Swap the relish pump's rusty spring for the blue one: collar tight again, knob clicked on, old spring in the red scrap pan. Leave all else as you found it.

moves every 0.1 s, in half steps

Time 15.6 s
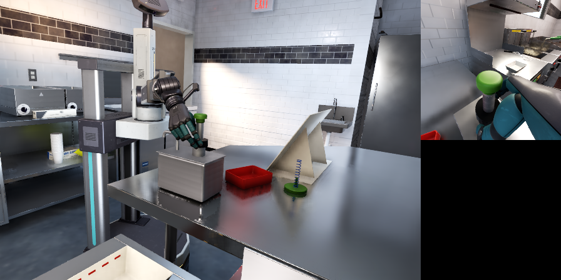C512 R492546453557582498493502400061t515509622i524585623m506585623r492531577l482532569e454510506

R507498510498600501500l500501502
R509498506497602502500
R509498506497604502500
R511498504497606502500
R511498501498606504500
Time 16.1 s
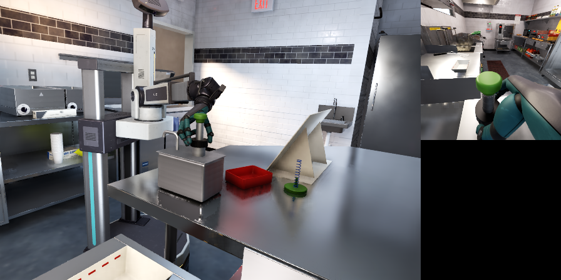C512 R492546453526582449410501457061t515510622i524585623m506585623r491531579l482532570e485510515

R513498500500606503500
R513498500500602503500
R512498499500588503500
R510498500501568502500t500502500m500498500
R507500500501540502500t500505500i500497500m500495500
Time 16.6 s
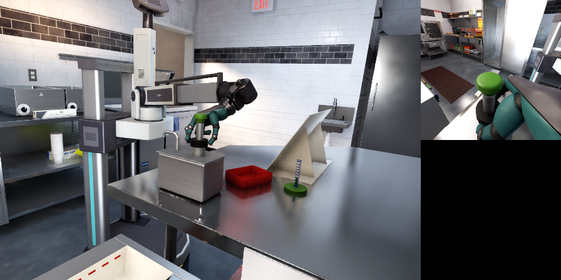C512 R493546453481582445406501533059t515510622i524585623m506584623r491531579l482532570e513509495

R504500499501516502500m500495500
Rt500504500m500495500
Ri500498500m500500499
Rt500497500
hold
Ri500498500m500500501
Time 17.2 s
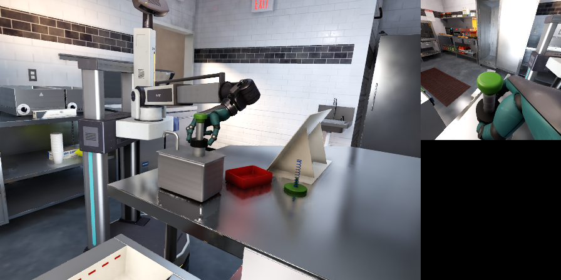C512 R493546453479582446407500537055t515512622i524581623m506582622r491531579l482532570e515509492

R500500500500494500500m500500501
R498500501500464500500
R494500502500430500500t500510499m500496499r500500499
R491500502500404500500t502525495i499492500m500488498r500499496l501499497
R492498499500388500500t503537489i498484498m500482495l501499496
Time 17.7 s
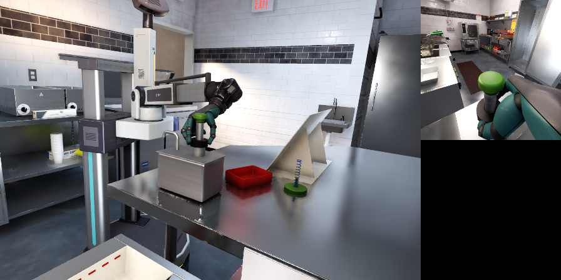C512 R493546453512582445402500480048t516516622i524579623m506580623r491531577l482532569e502510507

R492498499500384500500t503536488i498484498m499482495r500499496l502499496
R492500496500384497500i498484498m499481495r500499496l502500496
R492498496500390497500t501532489i499486498m500483496r500499496l502500496
R495498496499400498500t500527492i499489499m500487497r500499496l501499496
R498500494499402498500t499520494i499492499m500490498r500499496l500499496
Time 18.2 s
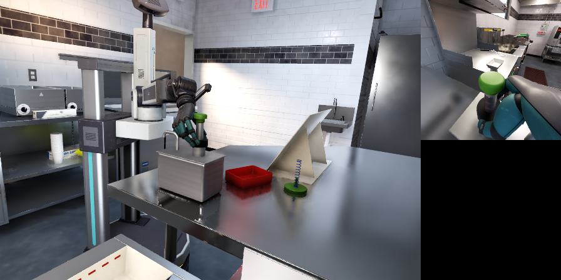C512 R493546453553583482467501406047t516518622i524579623m506581622r492529572l484531562e465510514

R497498492499402496500t498513497i499495500m500492499r500499496l500499496
R498498491499398496500t498507499i499498500m500495500r500499496
R503498490500392497500t498505499i500499500m500496500r500499496l500501498
R504498489500384497500t499506499i500497500m500494499r500500496
R507498490500380497500t500510499i500496500m500493499
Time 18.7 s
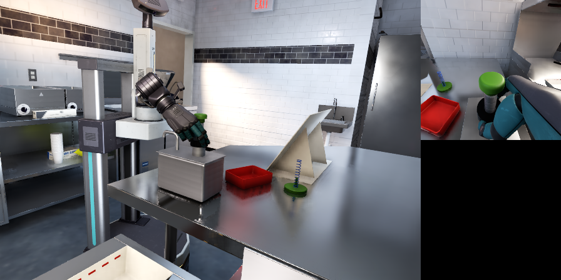C512 R492546453543583536563501422049t515516622i524580623m506581623r492528566l483531557e446509484

R508496491500388497500t501516497i499493500m500490498
R507496492502404496500t501518497r500500497
R505496496503428498500t500511498i500497500m500495499r500500498
R503496498502462499500t499502500i501500500m500499500r500500501
R503496498500486500500t499499500i500501500m500501500r500500501
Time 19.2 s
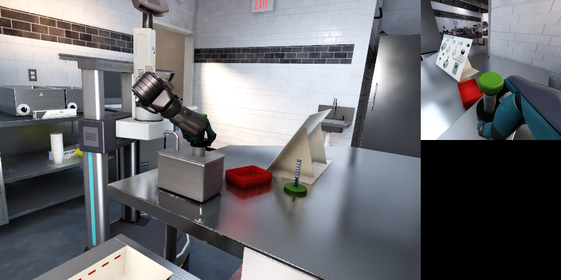C512 R492546453514582555597500476050t516515622i524579623m506581623r492528566l483531557e452509454

Ri500501500m500501500
Rt499499500i500501500m500501500
Ri500502500m500502500
Rt499497500i500504500m500504500
Rm500503500
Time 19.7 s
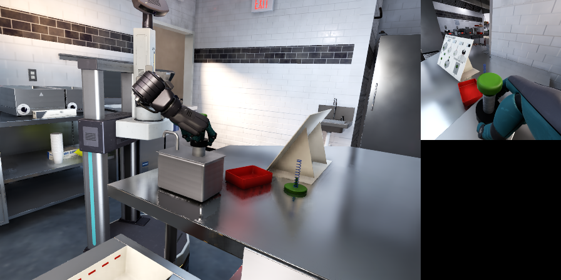C512 R492545452513582556597500477057t515512622i524583623m506584623r492528566l483531557e452509453

R501500502500510500500i500503500r500500501l500500501
R500500503500536500500t500499500r500500503l500499505
R496500505500564500500l500499507
R495500506500586500500i499500500r499502506l499501506
R496500508498600501500r499502506l500501505
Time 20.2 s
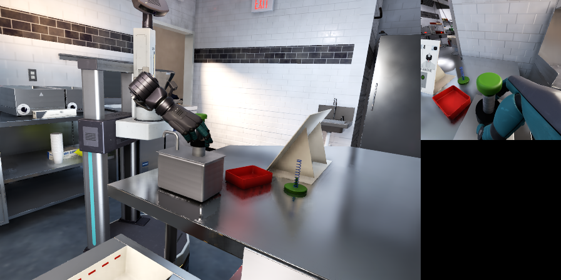C512 R492545452540582542572501430060t515510622i524585623m506585623r492529572l482531564e446509469

R497500510498604501500
R499500511498604501500r500501503l500501502
R500500510498604501500r500501503l500501502
R501500512498604501500l500501502
R504500512498602501500l500501504
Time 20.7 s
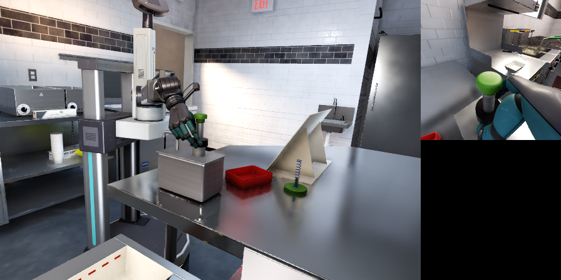C512 R492546453557582491482502402060t515510622i523585623m506585623r491531578l482532568e454510506

R507498510497600502500
R509498506498602504500
R509498506498604504500
R511496504497606502500
R512496503497606502500
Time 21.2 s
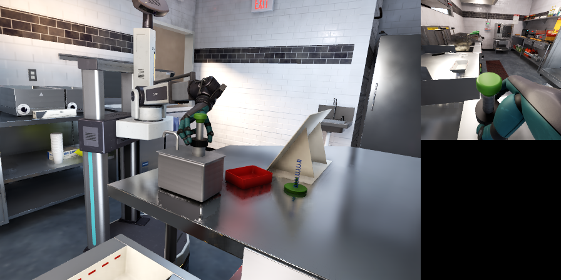C512 R492545454530582451413502450060t515510622i523585623m506585623r491531578l482532570e486509515

R513498500500606503500
R513500500500600503500
R512500499500586503500
R509500498502566503500t500503500m500498501
R506498498502538503500t500506500i500498500m500495501
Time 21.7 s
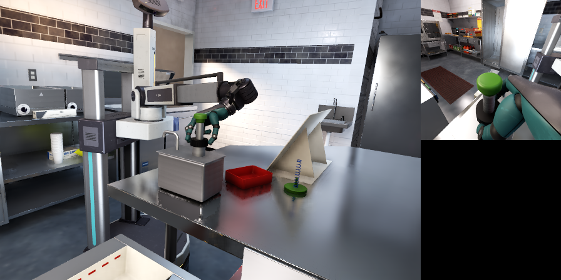C512 R493545453481582446406500534058t515511622i523585623m506584623r491531578l482532570e513509495

R503500500501514502500m500495500
R501500502i500498500m500496500
Rt500497500i500498500m500499500
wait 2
Ri500499500
R500500500500492500500
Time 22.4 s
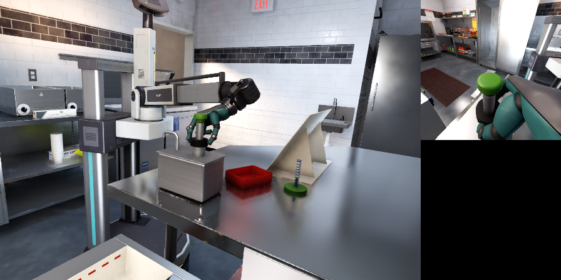C512 R493545453479582447407500537055t515511622i523581623m506581624r491531578l482532570e515509492

R498500501500460500500i500498500
R496500501500426500500
R493500500500402500500
R492498499499388498500
R492498499500384497500t501511499m500495499r500500499
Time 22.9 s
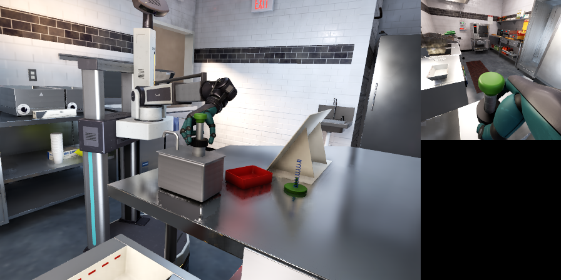C512 R492546453519582447406500467054t515511622i523580623m506581624r491531578l482532570e493509512

R493498498502384499500t502525495i499492500m500487497r500499496l501499497
R496498495499390498500t503536489i499485498m500481494l501499496
R496498495498398497500i499484498m500481494r500499496l502499496
R498498494498402497500t502532490r500499496l502499496
R500496493499402498500t501528492i499485499r500499496l501500496
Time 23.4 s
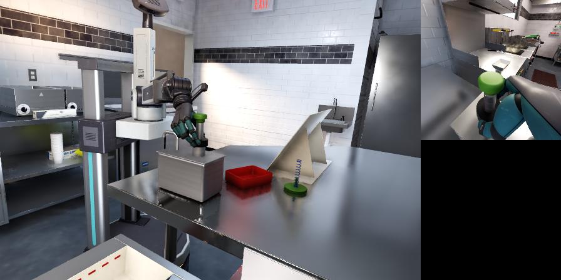C512 R492546453554583483469501405048t516517622i524580623m507580623r491530575l483531566e459509510

R501496492500398497500t501523494i499489499m499485497r500499496l501499496
R504496489499390496500t500518496i499492500m499488498r500499496l501499496
R506496491499384496500t500515497i499494500m500490498r500499496l500500496
R508496491500382497500t500512498i500496500m500492499r500499496
R510494493500390497500i500494500m500491499r500499496
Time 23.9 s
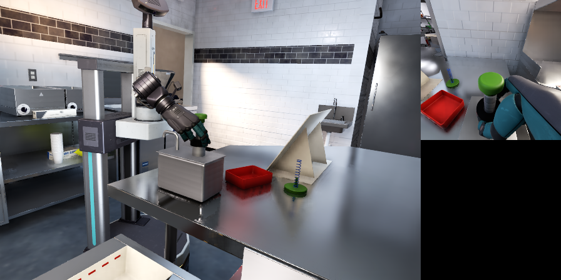C512 R492546453538583541573501431049t515515622i523580623m506580623r492529568l484531558e446509474

R509494496500406497500t501517497i500493500m500489498r500500496l500500499
R506496498502430499500t500510498i500496500m500494499r500500499
R503496498502464499500t500501500i500501500m500500499r500500501l500500501
R502496499502488499500t499500500m500501500r500500502
Rt499500500i500501500m500501500
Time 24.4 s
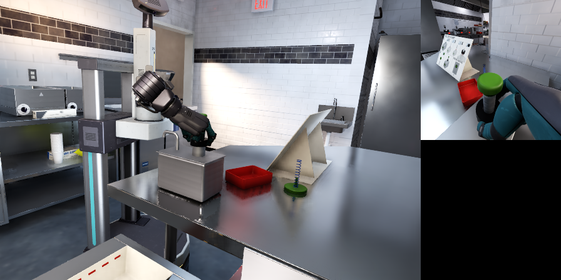C512 R492545453513582555597500477052t515514622i524581623m506581623r492528568l483531558e452509453

R501498502500512500500t500499500i500501500m500501500
R500498503500538500500i500501500m500501500
R496498505500566500500t500497500i500503500m500503500
R495500506500588500500i500502500
R496500508500600500500t500498500r500500501l500500501
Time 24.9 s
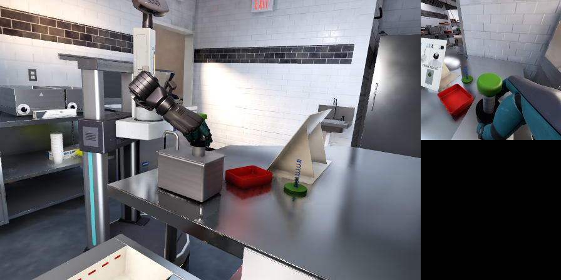C512 R492545452536582545577500436058t515511622i524583623m506584623r492528568l483531558e445509470

R497500510498604501500r500502505l499501504
R499500511498606501500i500501500m501501500r500502507l499501507
R500502510500604503500r499502507l499501507
R503500510500604503500l500501506
R506500511497602502500l500501505
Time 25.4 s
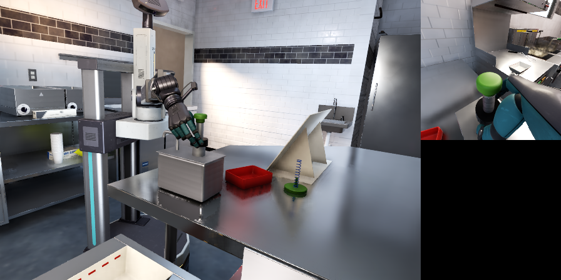C512 R492545453557582502500502400060t515510622i524584623m506585623r491530576l482532566e455509506

R507498510497602502500i500501500r500501501l500501504
R508498507497602502500l500500502
R509496506497604502500
R511496504497606502500l500500501
R511498501498606504500
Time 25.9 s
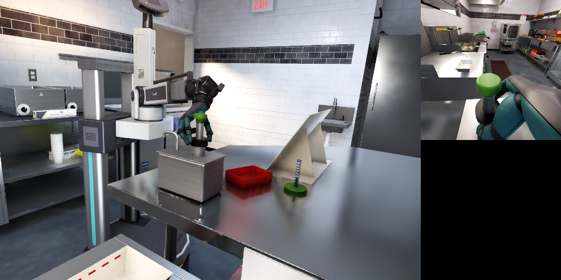C512 R492545454529582450412502452060t515510622i524585623m507585623r491532578l482532569e486509515

R513500500500604503500
R513500500500598503500
R512500499501586504500
R510498497502564503500t500503500i500501500m500497500
R506498498501534502500t500507500i500497500m500493500
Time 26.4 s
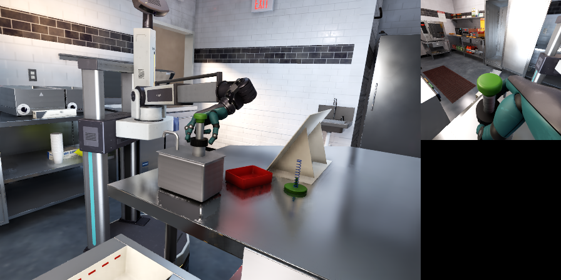C512 R493545453482582445405500532060t515510622i524586623m507585623r491532578l482532570e513509494

R503500500500512500500t500510500i500494500m500491500
Rt500510500i500492500m500499500
Rt500497499i500493499
Rt501499499i500504500m499497499
Rt501515497i499498500m499488498r500499497l501500499
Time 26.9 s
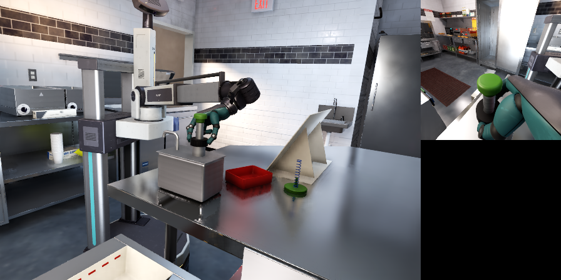C512 R493545453479582446407500537053t515513622i524580623m507582623r491532578l482532570e514509492

Rt503530492i499489499m499482495r500499496l501499496
Rt503536489i499483499m499479494r500499496l502499496
Rm500479494r500499496l502499496
Rt503536488i498484498m500477493r500499496l501500496
R500500500500488500500r500499496l501499496
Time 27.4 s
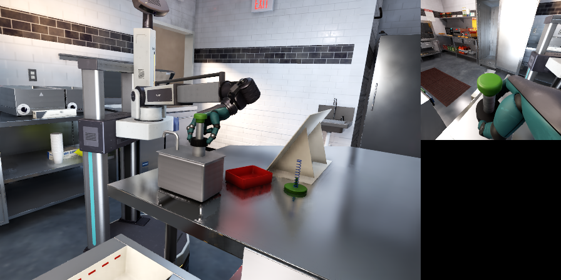C512 R493545453479582446407500537048t515516622i524579624m506580623r491530573l483531564e515509492

R496500501500456500500r500499496l501499496
R493498500500424500500r500499496l501500496
R492498499500402500500
R490498497500388500500r500499496
R492500496500382500500t504536487r500500496l500500498
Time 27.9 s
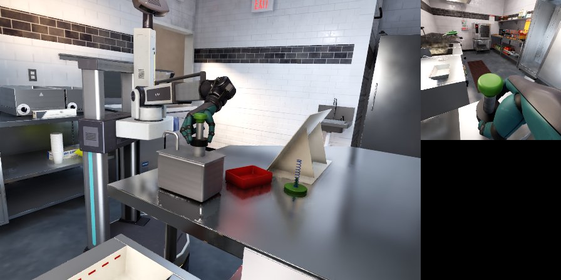C512 R492545453521582447406501465048t515516622i523579623m506580623r492529568l484531558e492509512

R494500495500386500500
R495498494499394498500r500500496
R498498491499400498500
R500498493499402498500
R501496492500402497500
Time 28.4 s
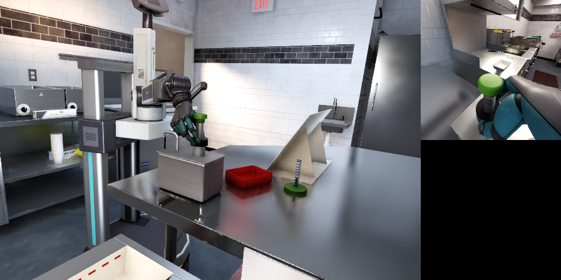C512 R492545453553583484470501405048t515517622i523579623m506580623r492528565l483531556e458509510

R503496490500396497500
R506494491499388496500
R508494491502384496500
R510494493502382496500
R511492494502390496500
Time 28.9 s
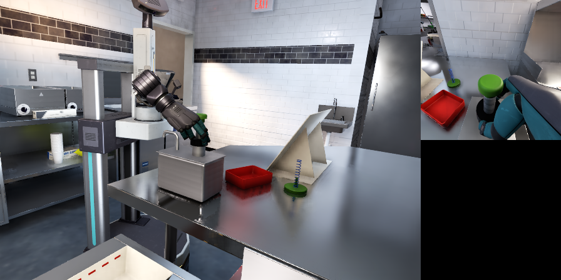C512 R492544453542583538566501425048t514516622i523579623m506580623r492528565l483531556e446508473

R509492496502408496500
R509492498502436499500
R504492499502470499500
R503492500
hold
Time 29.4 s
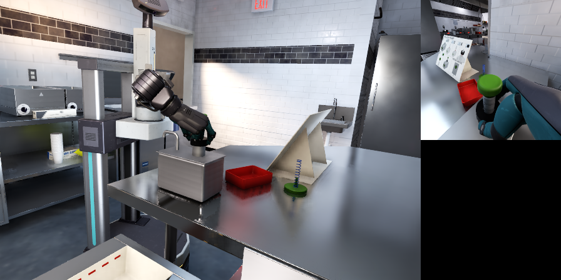C512 R492544452514582555597500475048t514516622i523579623m506580623r492528565l483531556e452508453

hold
R503496500
R504500502t503527493i500488499m500483496
R504502502t501510498i500496500m500494499r500500499
Rt500499500i500501500m500501500r500500499l499500500
Rr499500500l500500499
Ri500501500m500501500r499500500l501500500
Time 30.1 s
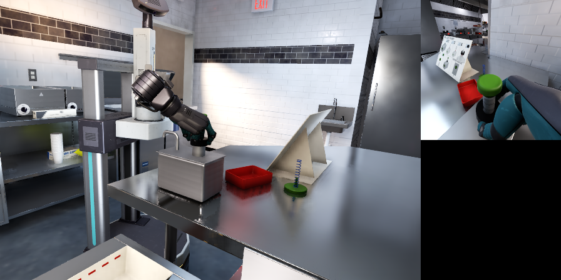C512 R492544452514582556597500475052t514514622i523580623m505581623r491528565l483531555e452508453

R501500502t500500499i500501500m500501500r501500500l501500500
Rt500498500i500503500m500503500r501500500
Rt500493500i500506500m500507500r500500503l499500504
Rt500494500m501506500r499501506l500499507
Rt500498500m501502500l499500508
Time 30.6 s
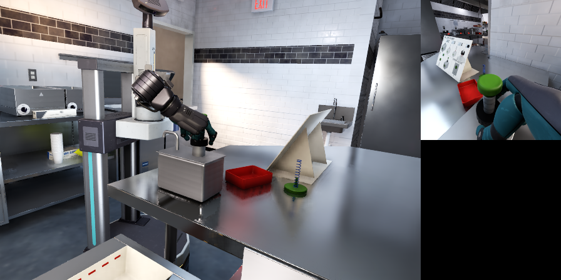C512 R492544453514582556597500475065t514508622i523587623m506588623r492529570l483530560e452508453

R503500500500504500500i500499500m501499500
R501500502500526500500t501502500m500497500r500501503l499503506
R498500504498554501500r500501503l500502507
R495500506498578501500r500501503
R496500508500596500500t500501500r500501503l500501504
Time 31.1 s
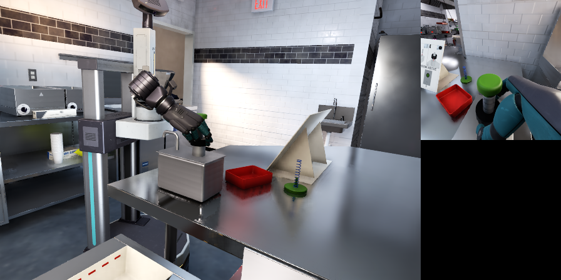C512 R492545452537582544575500434060t515510622i523585623m506585623r491531576l482532569e446508467

R497498510500604500500r500501502
R497498510498604501500
R500500510498604501500
R501502512500606503500
R504500512498604504500
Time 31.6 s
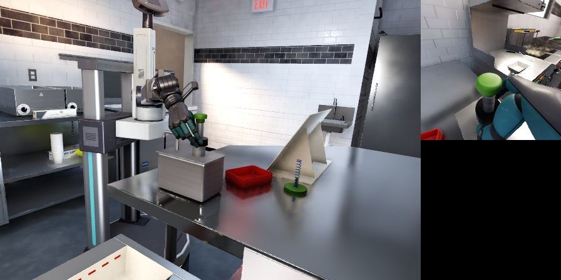C512 R492545453557582494487502401060t515510622i523585623m506585623r491532578l481533570e453509505

R507498510497602502500
R508498507497602502500
R509498506497604502500
R511496504497606502500
R512496503497606502500
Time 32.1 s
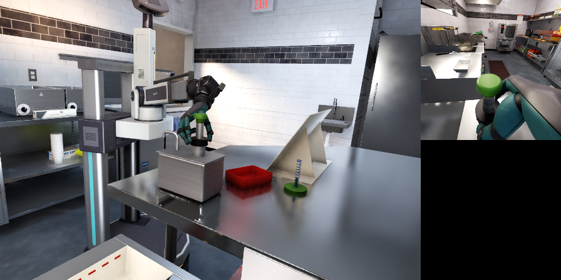C512 R492545453527582449411502455060t515510622i523585623m506585623r491532578l481533570e484509515

R511498501498606504500
R513500500500604503500
R512500499501590502500
R512498499501574502500
R507498500502544503500
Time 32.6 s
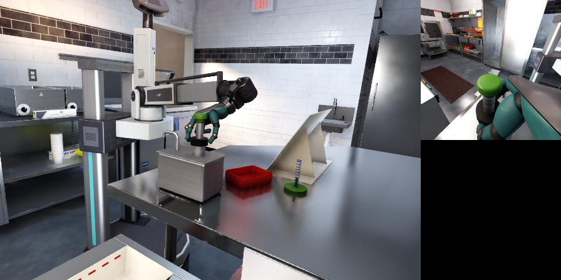C512 R493544453481582446406501534060t515510622i523585623m506585623r491532578l481533570e513508495

R504500499501518502500
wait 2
Rt500501500m500499500
Rt500505500i500497500m500495500
Rt500508500i500493500m500492500
Rt500510500i501491500m500490500
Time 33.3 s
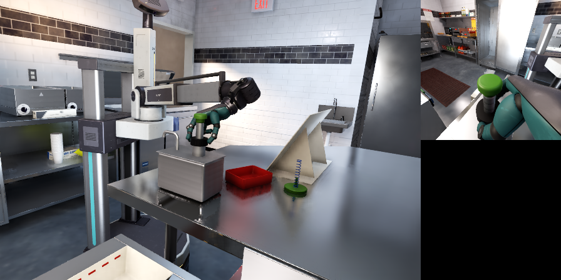C512 R493545453479582447407500538053t515514622i523582623m506581623r491532578l481533570e515508492

Rt500497500i501491500m501500500
Rt500503499i500501500m500497499
Rt501518496i499495499m500490497r500499497l501499498
Rt503533491i498488499m499482496r500499496l502499496
R501498502500496500500t503535489i498483498m499480495r500499496
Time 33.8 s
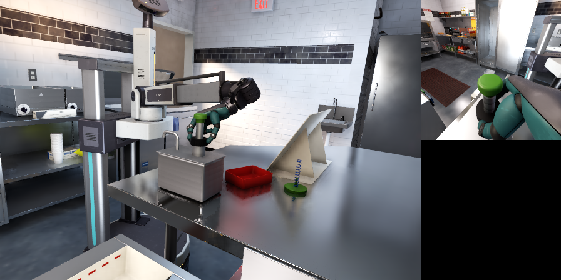C512 R493545453479582447407500537048t516516622i524579623m506580623r492531575l482532567e515508492

R498498501500468500500t503535489i498481498m499477494r500499496l502500496
R494498502500436500500t503536487i498481497r500499496l501499496
R491498502500408500500r500499496l501499496
R492498499500392500500t503537487i499482497r500499496l501499496
R492498499500386500500r500499496l501500496
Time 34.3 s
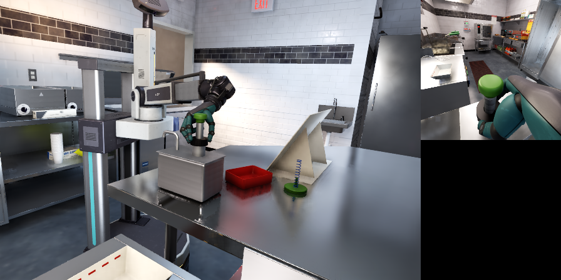C512 R493544453521583448407500463047t516516622i523578623m505579623r492529570l484530561e496508511

R492500496499384498500r500499496
R494500495500388497500r500499496l500500498
R496498495500398497500r500500496l500500498
R498498494499402498500
R500498493498402497500
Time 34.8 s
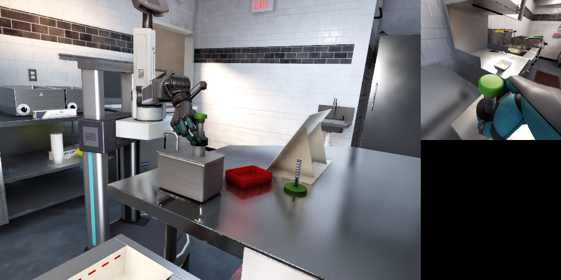C512 R492544453554583485472501404047t516517622i524578623m506579623r492528566l483531557e460508511

R501496492499400496500t502536487m500477493r500500497
R503494490500392497500
R506494491500384497500
R507494490502382496500
R508494491502386496500
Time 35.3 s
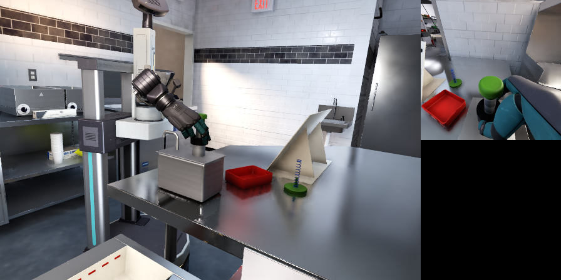C512 R492543453541583539568501427047t514516622i524578623m506579623r492528564l483531556e446507476

R508496494502400496500
R508496497502422499500
R506496498502456499500
hold
hold
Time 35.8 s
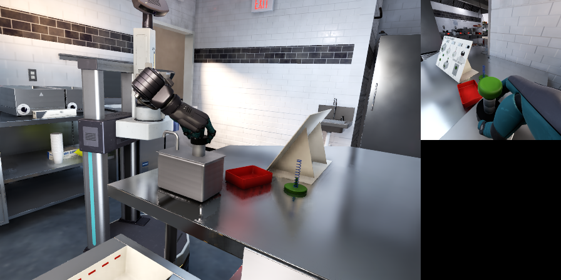C512 R492543453514582555597499475047t515516622i524578623m506579623r492528564l483531556e452507453

hold
R501480502501506502500
R501456502501516502500
R500432503500536500500
R498412504500558500500
